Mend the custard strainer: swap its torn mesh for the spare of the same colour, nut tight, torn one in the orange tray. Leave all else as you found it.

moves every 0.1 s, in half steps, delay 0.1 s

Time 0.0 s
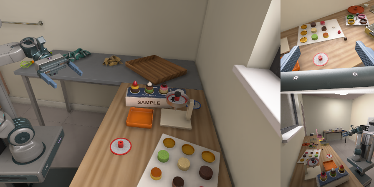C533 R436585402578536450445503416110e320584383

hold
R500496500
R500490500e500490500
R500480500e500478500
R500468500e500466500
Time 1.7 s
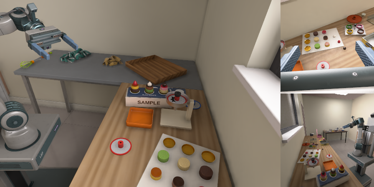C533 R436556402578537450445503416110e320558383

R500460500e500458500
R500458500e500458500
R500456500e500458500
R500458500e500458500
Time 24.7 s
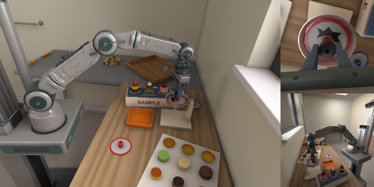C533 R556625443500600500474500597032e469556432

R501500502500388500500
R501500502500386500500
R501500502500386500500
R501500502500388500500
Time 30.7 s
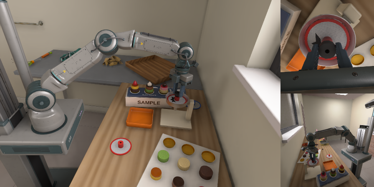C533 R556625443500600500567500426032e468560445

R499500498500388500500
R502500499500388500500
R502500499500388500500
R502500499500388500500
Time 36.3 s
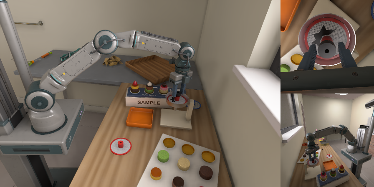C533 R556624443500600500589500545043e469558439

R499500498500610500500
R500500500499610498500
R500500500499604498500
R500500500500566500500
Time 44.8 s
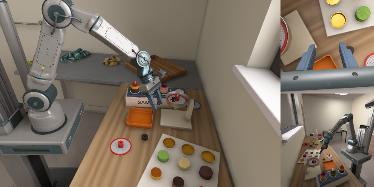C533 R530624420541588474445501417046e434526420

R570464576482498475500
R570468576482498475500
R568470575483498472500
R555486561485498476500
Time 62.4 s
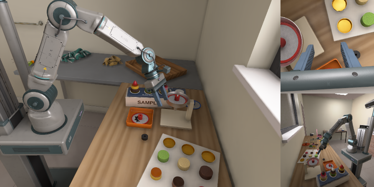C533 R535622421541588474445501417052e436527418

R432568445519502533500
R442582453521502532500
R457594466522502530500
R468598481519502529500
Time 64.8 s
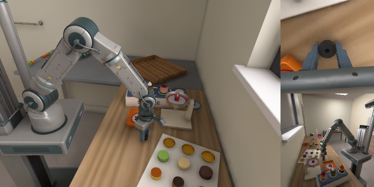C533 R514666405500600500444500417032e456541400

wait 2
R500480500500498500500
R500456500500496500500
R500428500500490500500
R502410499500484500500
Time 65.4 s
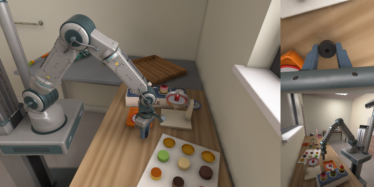C533 R514660405500600500446500416032e453539400

R506400504500482500500
R513400510500482500500
R528408525501480502500
R543418538501480502500
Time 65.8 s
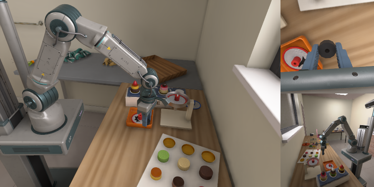C533 R516639406500600500457500410032e443532401

R557434551500480500500
R564448557500480500500
R569458564500480500500
R573466566500480500500
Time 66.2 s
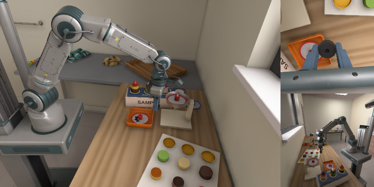C533 R528625417499600500471500404032e446534403

R575472567502482499500
R575474567502482499500
R575474566499484498500
R572478565499484498500
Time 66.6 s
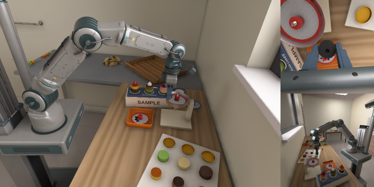C533 R543619431499600500485500401032e459543408

R565492559500484500500
R552510545500484500500
R529522527499488498500
R508526509
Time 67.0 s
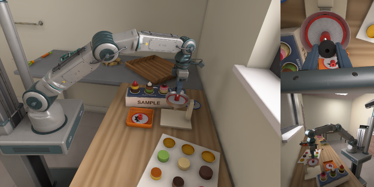C533 R556618443499600500496500400032e471556417

R500516500502498499500
R501506497
hold
hold
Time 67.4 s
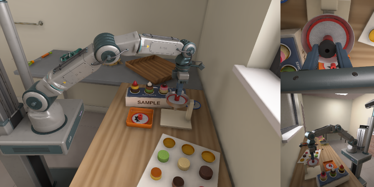C533 R556621443500600500498500400032e472558417

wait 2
R497500499
R496500500
hold
R497502499
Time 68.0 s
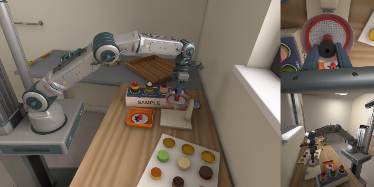C533 R556621443500600500498500400032e472557417

R499508498
R500514500
hold
hold
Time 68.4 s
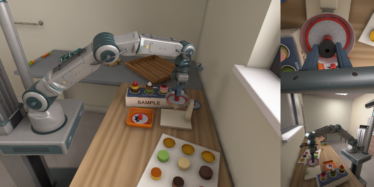C533 R556623443500600500498500400032e472557416

hold
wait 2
R500504500
R500508500500508500500
R499506498500546500500
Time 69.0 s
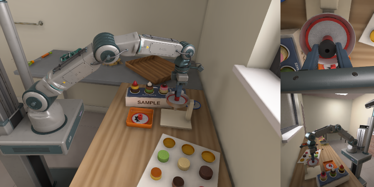C533 R556624443500600500498500400032e472557416

R499504498500586500500
R499504498500608500500
R499504498500614500500
R499504498500614500500
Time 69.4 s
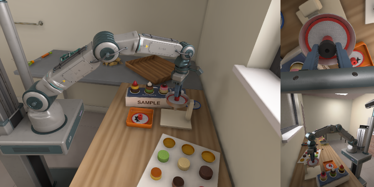C533 R556624443500600500449500414032e472557419

R499504498500614500500
R499504498500614500500
R499504498500614500500
R498504496500614500500
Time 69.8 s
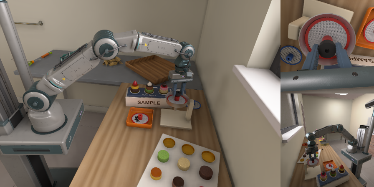C533 R556624443500600500401500490032e471556423

R498502496500614500500
R498502496500614500500
R497502497500612500500
R497502497500612500500
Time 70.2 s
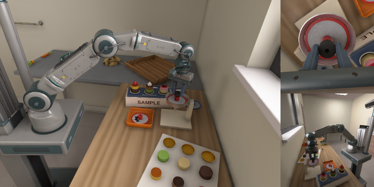C533 R556624443500600500425500566032e470556427

R497502497500614500500e497500528
R498502496500614500500
R499502498500614500500
R499502498500614500500
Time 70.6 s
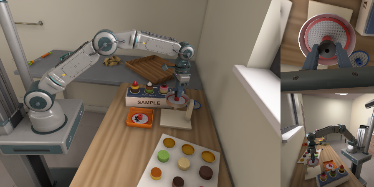C533 R556624443500600500496500600032e469556432

R499502498500614500500
R499502498500612500500
R499502498500612500500
R499502498500612500500
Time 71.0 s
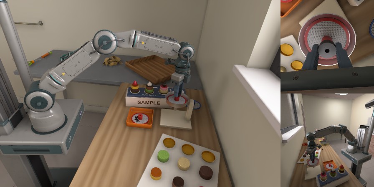C533 R556624443500600500571500571032e469557436

R499502498500612500500
R499502498500612500500
R499502498500614500500
R499502498500614500500
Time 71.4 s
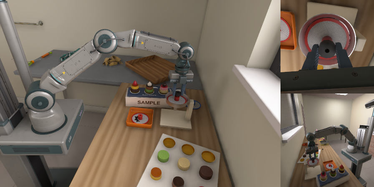C533 R556624443500600500600500496032e468558440

R499502498500612500500
R499502498500612500500
R501500497499604498500
R501500497499566498500
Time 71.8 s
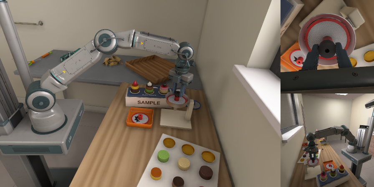C533 R555624443500600500566500425032e468559444

R501500497500526500500
hold
hold
R501500497500498500511
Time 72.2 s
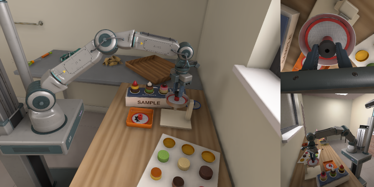C533 R555624443500600500549501413032e468560445

hold
hold
R501500502499500498500
R499500503499492498500
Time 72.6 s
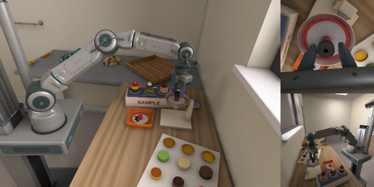C533 R556625443500600500549500413043e468560445

R498500501500456500500
R500500500501416502500
R502500499500394500500e501496488
R500500500500390500500
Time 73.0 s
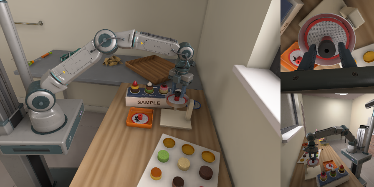C533 R556625443500600500580500440043e468559443

R499500503500390500500
R500498500500390500500
R499500498500390500500
R498500501500390500500
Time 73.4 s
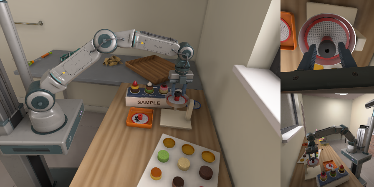C533 R556624443500600500599500516043e468558440

R500500500500390500500
R500498500500390500500
R500500500501390502500
R500500500501390502500
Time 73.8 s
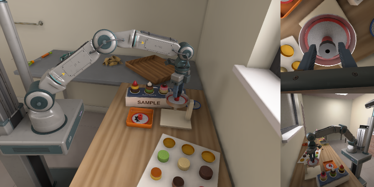C533 R556624443500600500557500582043e468556436

R500502500500390500500
R500500500500390500500
R500500500500390500500
R500500500500390500500
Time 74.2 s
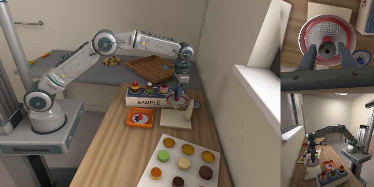C533 R556624443500600500480500598043e469556432

R500500500500390500500
R498500501500390500500
R500500500500390500500
R500500500500390500500
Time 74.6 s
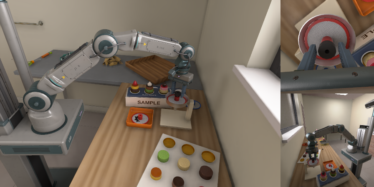C533 R556625443500600500415500553043e470556427

R500500500500390500500
R500500500500390500500
R500500500500390500500
R498500501500390500500e501500488
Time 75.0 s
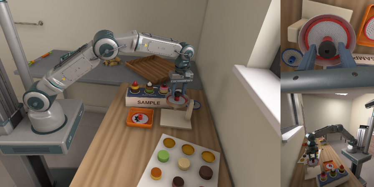C533 R556624443500600500403500476043e471556423

R500500500500390500500
R500500500500396500500
R500500500500434500500
hold
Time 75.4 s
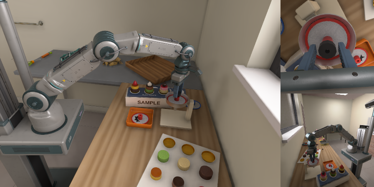C533 R556625443500600500446500416043e471557420

R499500503500496500500
R500500500500500500460
R500500500500500500460
R500498500500500500466
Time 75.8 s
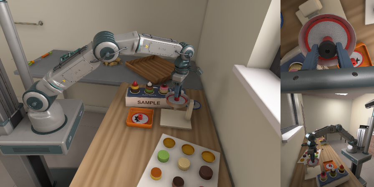C533 R556625443500600500450500414032e472557420

hold
R500498500502508499500
R500500500500546500500
R500500500500586500500
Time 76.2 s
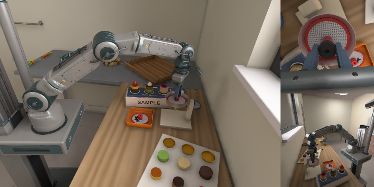C533 R556625443500600500445500417032e471557419

R500500500500606500500
R500500500500610500500
R499500498500610500500
R499498498500610500500
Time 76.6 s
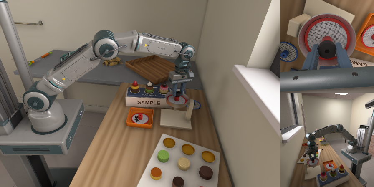C533 R556625443500600500402500478032e471556423

R499498498500610500500
R499498498500610500500
R499498498500610500500
R499498498500610500500
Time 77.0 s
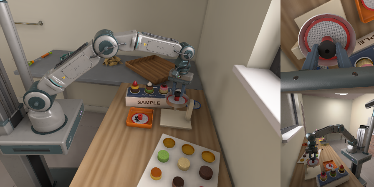C533 R556625443500600500411500546032e470556427

R499498498500610500500
R497498499500610500500
R497498499500610500500
R497498499498610501500
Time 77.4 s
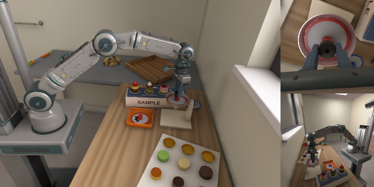C533 R556625443500600500481500598032e469556431

R497498499498610501500
R497498499500610500500
R497498499500610500500
R499498498498610501500
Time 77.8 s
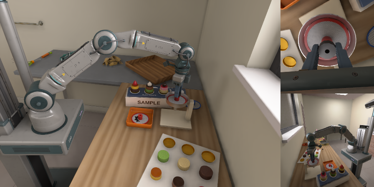C533 R556625443500600500558500581032e469556435

R499498498498610501500
R499498498500610500500
R500498500500610500500
R500498500500610500500e499510527
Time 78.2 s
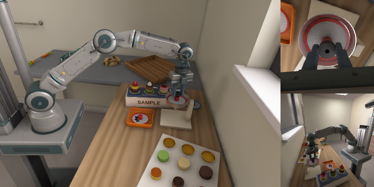C533 R556625443500600500599500515032e468557439

R500498500500610500500
R500498500500610500500
R500498500500610500500
R500498500500604500500
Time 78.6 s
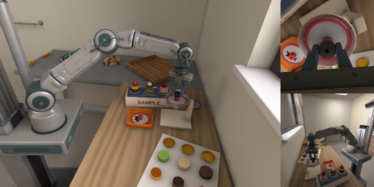C533 R556625443500600500579500439032e468559443

R500498500500566500500
R499498498500524500500
R501498497500504500500
hold
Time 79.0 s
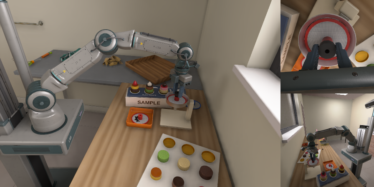C533 R556625443500600500550500413032e468560446

hold
R500498500500500500511
hold
R500498500
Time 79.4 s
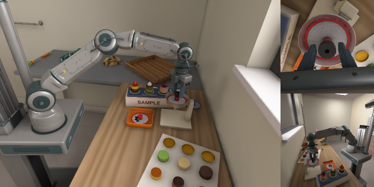C533 R556625443500600500549500413043e468560446

hold
R499500498500492500500
R499500498500454500500
R500500500500414500500
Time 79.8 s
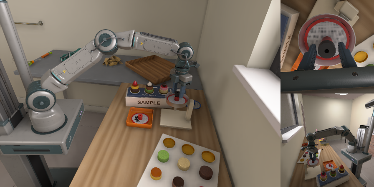C533 R556625443500600500554500416043e468560446

R500500500500394500500
R500500500500390500500
R500500500500390500500
R500500500500390500500
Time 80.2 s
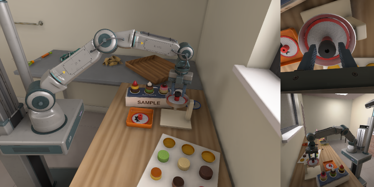C533 R556625443500600500597500477043e468558442

R500500500500390500500
R499500498498390501500
R500500500498390501500
R500500500500390500500
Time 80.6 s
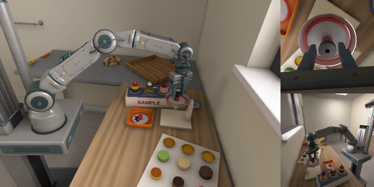C533 R556625443500600500584500554043e468557438

R500500500501390502500
R499500498501390502500
R498500501500390500500e501496488
R498500501500390500500
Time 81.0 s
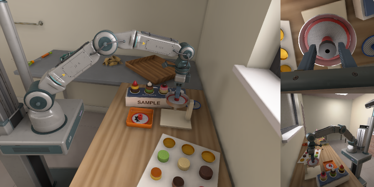C533 R556625443500600500520500598043e469556433

R498500501500390500500
R502500499500390500500
R500500500500390500500
R500500500500390500500
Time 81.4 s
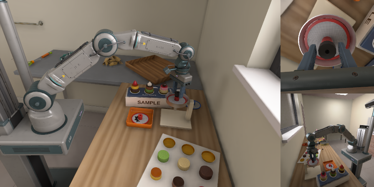C533 R556625443500600500443500582043e469556430

R500500500500390500500
R500500500500390500500
R500500500500390500500
R500500500500390500500
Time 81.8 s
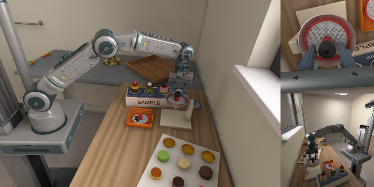C533 R556625443500600500401500516043e470556426

R500500500500390500500
R500500500500390500500
R500500500500390500500
R500500500500398500500
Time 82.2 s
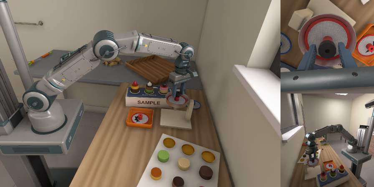C533 R556625443500600500420500440043e471556422

R500500500500434500500
hold
hold
R499498498500500500460
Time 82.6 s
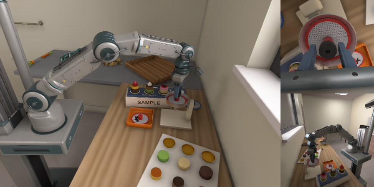C533 R556625443500600500450500414043e472557419

R499498498500500500460
R500500500500502500463
hold
R500500500500508500500
